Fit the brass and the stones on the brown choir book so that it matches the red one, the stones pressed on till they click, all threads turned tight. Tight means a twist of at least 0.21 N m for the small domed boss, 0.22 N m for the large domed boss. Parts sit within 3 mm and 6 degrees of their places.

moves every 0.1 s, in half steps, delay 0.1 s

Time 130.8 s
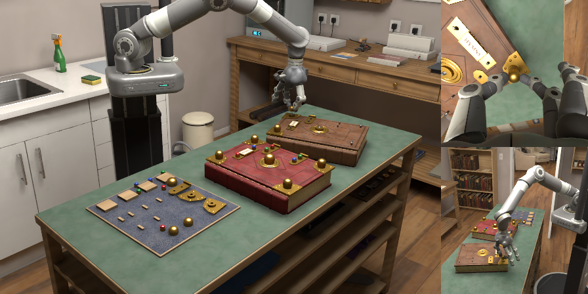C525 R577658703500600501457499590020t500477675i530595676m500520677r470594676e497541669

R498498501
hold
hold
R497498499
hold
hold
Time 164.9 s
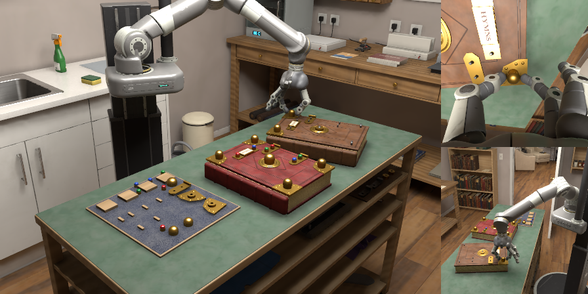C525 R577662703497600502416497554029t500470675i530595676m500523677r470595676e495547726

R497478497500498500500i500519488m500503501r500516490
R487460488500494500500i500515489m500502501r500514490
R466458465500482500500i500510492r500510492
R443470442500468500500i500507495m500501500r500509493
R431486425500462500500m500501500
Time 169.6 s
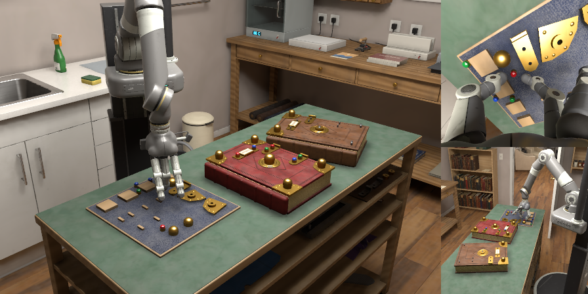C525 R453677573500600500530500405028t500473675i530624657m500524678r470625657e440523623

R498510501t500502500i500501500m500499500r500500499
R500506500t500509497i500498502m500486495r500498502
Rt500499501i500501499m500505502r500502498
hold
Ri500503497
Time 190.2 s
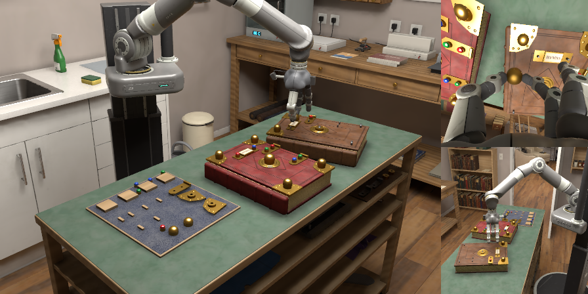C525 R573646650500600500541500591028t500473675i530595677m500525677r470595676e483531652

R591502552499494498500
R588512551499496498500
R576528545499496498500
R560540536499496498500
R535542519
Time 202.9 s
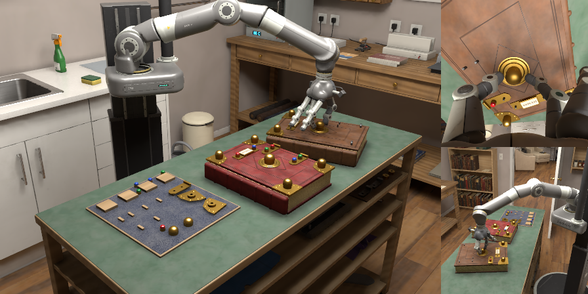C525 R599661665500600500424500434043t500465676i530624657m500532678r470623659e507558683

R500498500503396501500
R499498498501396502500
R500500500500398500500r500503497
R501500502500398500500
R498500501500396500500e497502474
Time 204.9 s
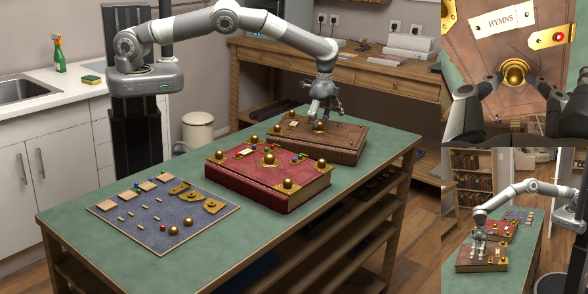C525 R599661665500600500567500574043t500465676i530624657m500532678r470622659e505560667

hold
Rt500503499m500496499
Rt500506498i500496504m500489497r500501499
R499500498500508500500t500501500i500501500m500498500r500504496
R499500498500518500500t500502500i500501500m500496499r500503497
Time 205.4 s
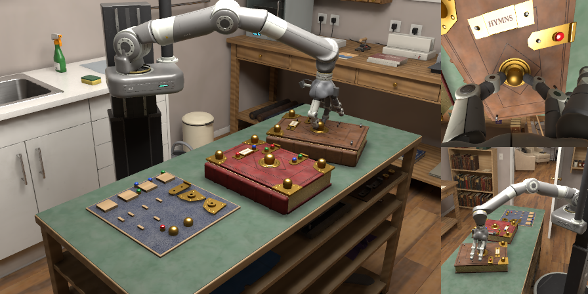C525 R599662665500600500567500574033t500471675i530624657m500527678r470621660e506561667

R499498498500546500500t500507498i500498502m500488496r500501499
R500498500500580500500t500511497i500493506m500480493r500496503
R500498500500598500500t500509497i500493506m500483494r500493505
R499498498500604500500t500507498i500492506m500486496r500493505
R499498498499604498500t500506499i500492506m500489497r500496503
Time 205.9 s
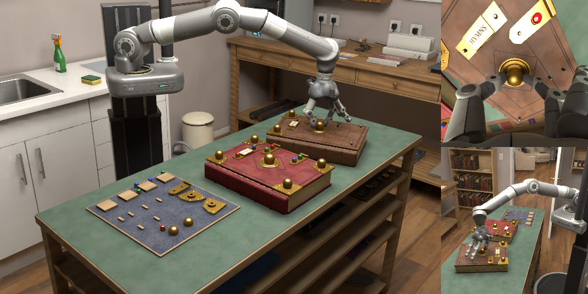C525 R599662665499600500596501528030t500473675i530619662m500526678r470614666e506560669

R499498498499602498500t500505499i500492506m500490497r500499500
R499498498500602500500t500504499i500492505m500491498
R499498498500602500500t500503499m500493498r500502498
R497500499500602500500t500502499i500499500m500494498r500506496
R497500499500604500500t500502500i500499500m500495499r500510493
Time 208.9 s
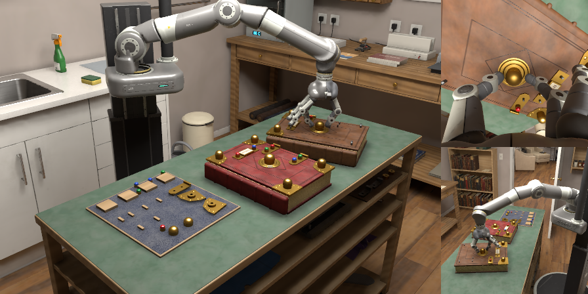C525 R599662665500600500400500505043t500466676i530618663m500532678r470618663e508560686

R500500500500470500500i500505496
R500500500500430500500
R500498500500406500500i500501499r500504496
R498498501500400500500
R498498501500400500500
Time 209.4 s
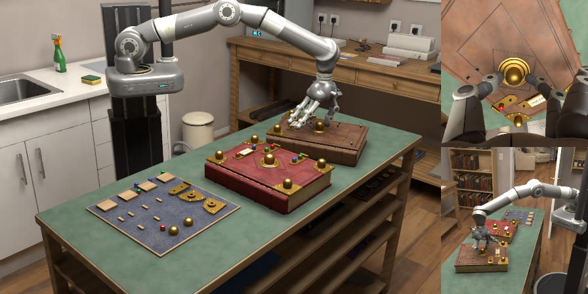C525 R599662665500600500412500452043t500466676i530623658m500533678r470622659e508560684

R500500500500402500500i500502498r500505496
R500500500500402500500r500503497
R499500498500402500500r500504497
R498500501500402500500r500501499
R497500499500402500500
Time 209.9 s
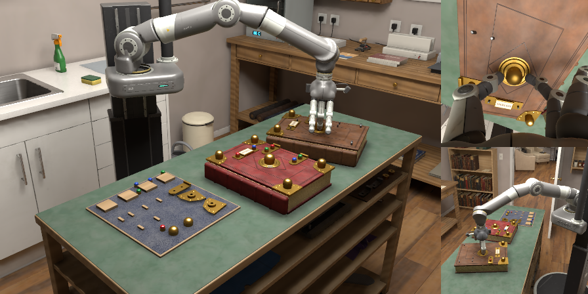C525 R599662665501600499487499401043t500466676i530623659m500533678r470625657e507558679

R500500500501400502500
R500498500501402502500r500502498
R498500501502402499500
R500500500502402499500
R500500500500402500500
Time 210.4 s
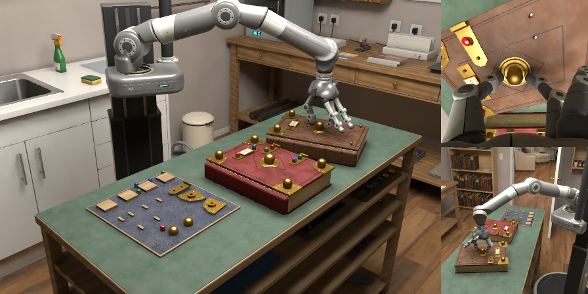C525 R599662665501600500573500432043t500466676i530623659m500533678r470622659e506558674

R500500500500400500500
R498500501500400500500
R498498501500402500500
R500500500500402500500
R500500500500402500500
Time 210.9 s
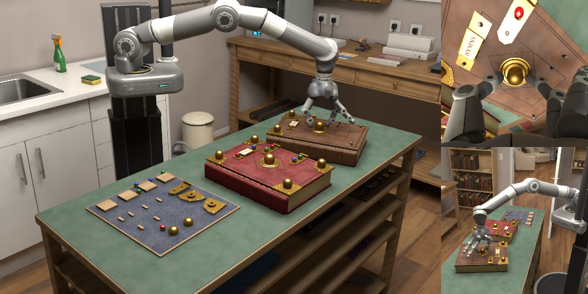C525 R599662665500600501598499520043t500466676i530623659m500533678r470622659e506559669

R500500500500402500500
R499498498500402500500
R498498501500432500500
R500500500500472500500
R500500500
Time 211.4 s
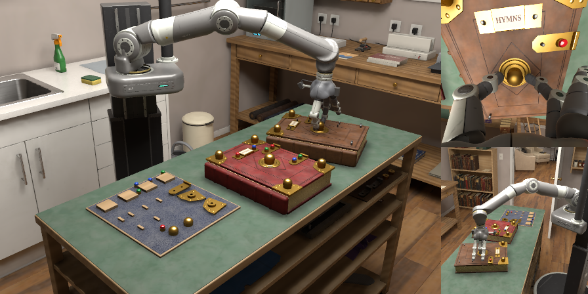C525 R599662665500600501555499583043t500466676i530623659m500533678r470622659e505561666

hold
Rt500502500i500502498m500498500r500502498
Rt500506500m500494500
hold
Rt500502499m500498499
Rt500506499i500501499m500492498r500502498
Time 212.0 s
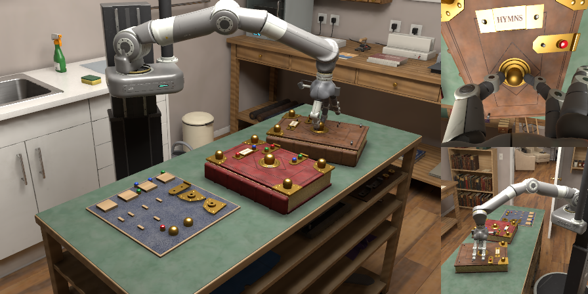C525 R599662665500600501555499583035t500470676i530622660m500528678r470622660e505561666

R500500500500508500500t500510497i500498502m500485495r500498501
R500500500500518500500t500515495i500494505m500478492r500494505
R497500499500546500500i500492506m500480493r500493506e503492514
R497498499500578500500t500513496i500492506m500481494r500494504e503486531
R500498500500596500500t500512497i500494504r500495504
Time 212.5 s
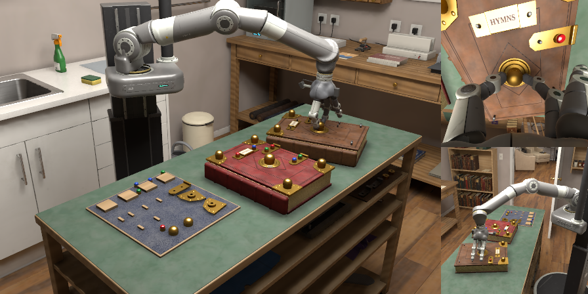C525 R599662665500600501569499572030t500473675i530615665m500526677r470615666e506560667

R499498498500602500500i500498501r500495503
R497498499500604500500r500494504
R497498499498602501500t500510497i500502498m500483495
R497500499500602500500t500507498m500486496r500495503
R497500499500602500500t500506498m500489497r500497501
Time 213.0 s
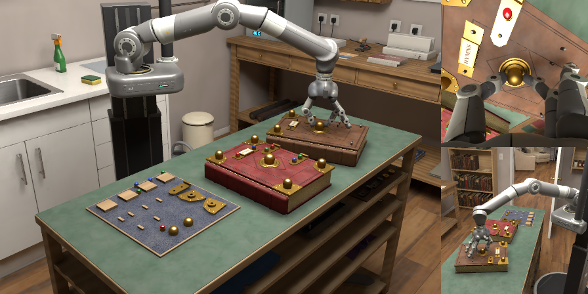C525 R599662665500600500599500486030t500473675i530603673m500527678r470606671e506559674

R497500497500602500500t500504499m500491498
R497500497500602500500t500503499i500506496m500492498r500498501
R495500498500602500500i500508495m500493498r500497501
R496500499500602500500i500509494
R496500501500602500500r500499500
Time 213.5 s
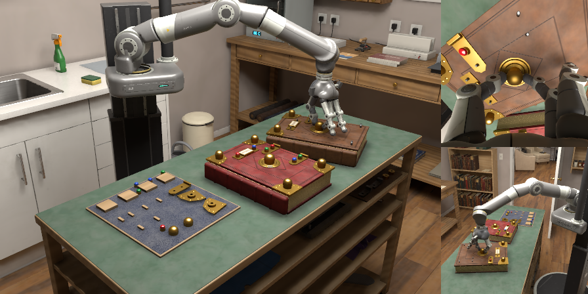C525 R599662665501600500543500410031t500472676i530603673m500527678r470602673e507558679

R498500501500604500500t500505499i500504497m500491498r500499500
R500500500500606500500t500506498i500502498m500490497r500498501
R500500500500606500500t500507498i500502499m500490497r500496502
R500500500500606500500t500506498m500492497
R500500500500606500500m500493498
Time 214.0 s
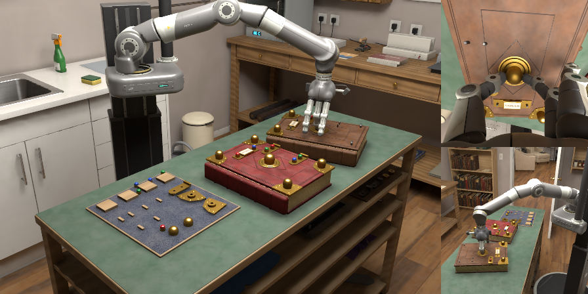C525 R599662665501600500447500415031t500472676i530605672m500526678r470598675e508559685

R499500498498606501500t500505498
R499500498498608501500t500506498m500492498
R499500498500598500500t500508498m500490497
R499500498500556500500t500510497m500488496
R497500497500518500500t500511497i500501499m500487496
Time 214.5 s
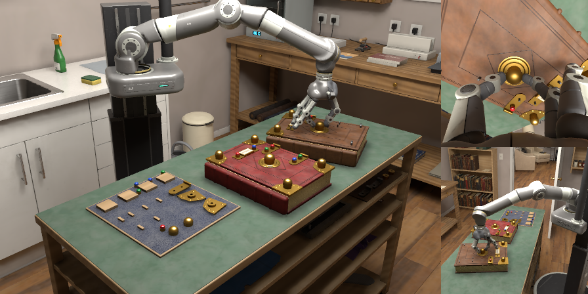C525 R599662666500600500400500498031t500471676i530607671m500525678r470596676e509561691

Rr500499501
Rt500510497
Rt500507498i500502498m500492497r500499500
Rt500502499i500503498m500498499r500500499
Rt500499500i500503498m500501500r500501499
Rt500498500m500502500
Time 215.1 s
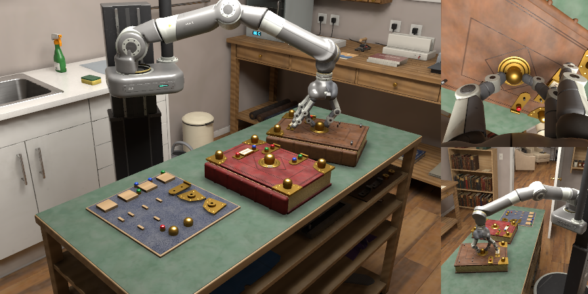C525 R599662666500600500400500506032t500471676i530602674m500526677r470595676e509561691

Rt500497500m500503500
Rt500496500m500504500
hold
hold
R501500502500490500500i500512492m500502500r500513493
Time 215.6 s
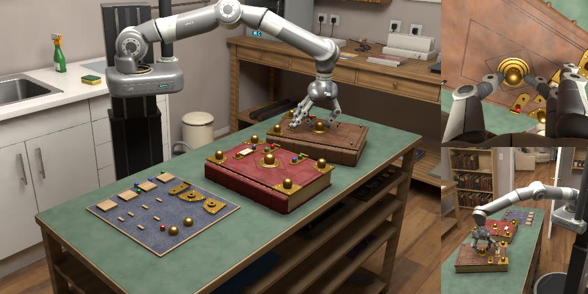C525 R599662665500600500400500506040t500466676i530602674m500530678r470596675e509561691

R500500500500452500500i500510493m500502500r500520488
R499498498500416500500i500515489r500520488
R499498498500400500500i500509493r500516489
R500500500500398500500i500511491r500510493
R500498500500400500500i500508493r500506495
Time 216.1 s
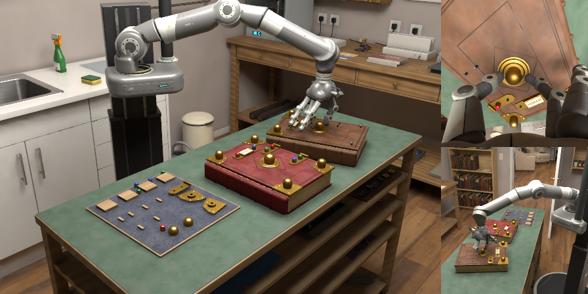C525 R599662665500600499416500445043t500465676i530617663m500532678r470620661e508560688

R500498500502400499500
R500498500503398501500r500502498
R499500498501398502500
R500500500500400500500
R501498502500400500500r500503497
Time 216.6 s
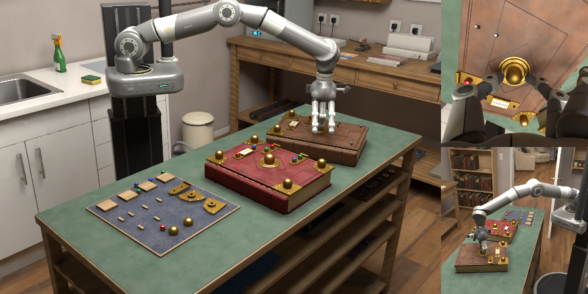C525 R599662665500600500498500400043t500465676i530624657m500532678r470622659e508560682

R499498498500398500500
R500500500502398499500
R500500500502400499500
R498498501500400500500
R498500501500400500500
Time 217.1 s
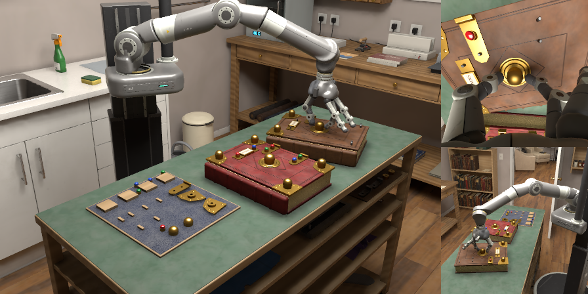C525 R599662665500600500581500442043t500465676i530624657m500532678r470622659e507559677

R500500500500400500500
R499500498500398500500
R500500500500398500500
R498500501500400500500
R500500500500400500500
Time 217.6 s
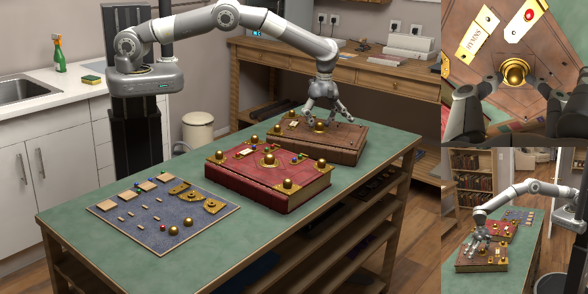C525 R599662665500600500594500535043t500465676i530624657m500532678r470622659e506559672

R500498500500398500500
R500498500500408500500
R498498501500448500500
R498500501500484500500
hold
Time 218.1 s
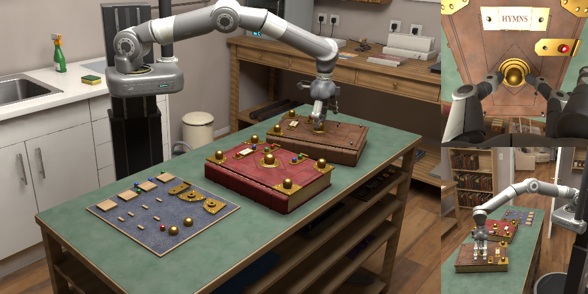C525 R599662665500600500547500588043t500465676i530624657m500532678r470622659e506560668

hold
Rt500505500m500496500r500503497
hold
Rt500505500
Rt500501500m500499500r500503497
Rt500504499i500498502m500493499r500502498
Rt500509497i500493506m500486496r500498501
Rt500515496i500493506m500479493r500495504
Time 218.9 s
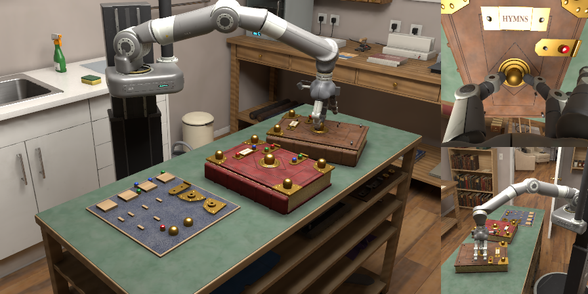C525 R599662665500600500547500588034t500470676i530624657m500527678r470621660e506560668

Rt500514496i500492506r500493505
R499498498500502500500t500514496i500492506m500480493r500495504
R500498500500512500500i500492506r500497502
R500498500500528500500t500513496i500492505m500481494r500499500
R500498500500560500500t500512496i500492505m500482494r500499501
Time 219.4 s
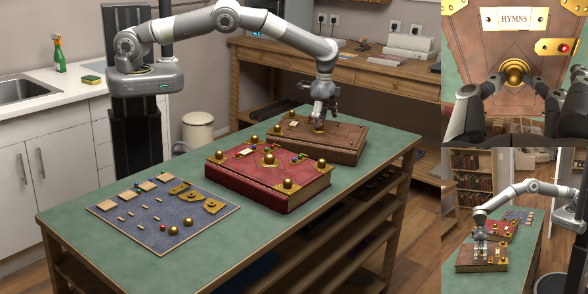C525 R599662665500600500551500586029t500472675i530612667m500525677r470609669e506560669

R500500500500590500500t500511497i500492505r500496502
R500500500500602500500i500492505m500483495r500494503
R499498498500604500500t500510497i500493504m500484495r500496502
R499500498500604500500m500485495r500495503
R499500498500604500500t500509497r500494503
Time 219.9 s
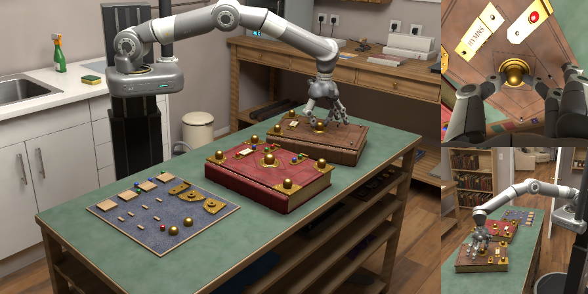C525 R599662665500600500597500524030t500473675i530601674m500526677r470603672e506560672

R499500498500602500500t500508498i500498501m500486496r500495502
R499500496500602500500m500487496
R497500497500604500500r500497501
R497500497498604501500i500499500r500497501
R497500497500604500500t500507498m500488497
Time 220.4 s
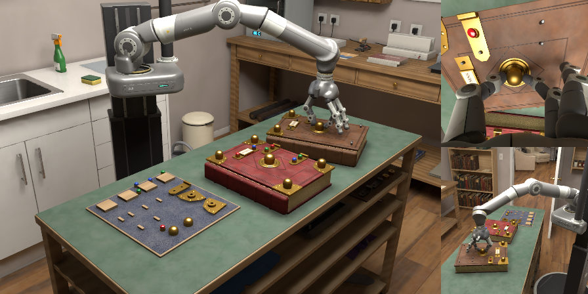C525 R600662665500600500573500432030t500472676i530598675m500526677r470597675e507559677

R497500499500604500500i500499500m500489497
R495500498500604500500i500498501
R496500499500604500500t500506498m500490497
R496500499500604500500m500491497
R496502499501602502500m500492498
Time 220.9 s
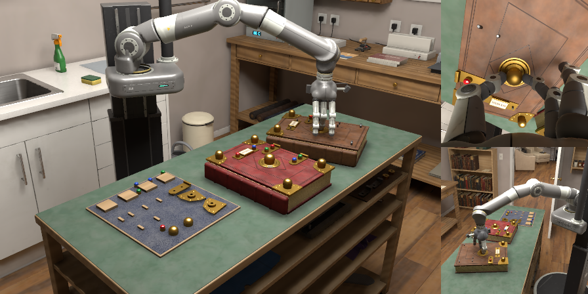C525 R600662665501600500482500402030t500472676i530595676m500525678r470595676e508559682

R496502499501604502500t500506498
R496500501500594500500t500507498m500491498
R496500501500556500500t500509498m500490497
Rm500489497
Rm500490497
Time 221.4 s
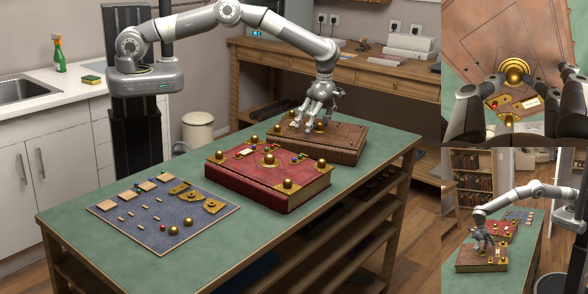C525 R599662665500600500415500447030t500471676i530595676m500525677r470595676e508560687

Rt500508498m500491498
Rt500505499m500495499
Rt500501500m500498500
Rt500499500m500501500
Rt500498500m500502500
Rt500497500m500504500
Rt500497500
hold
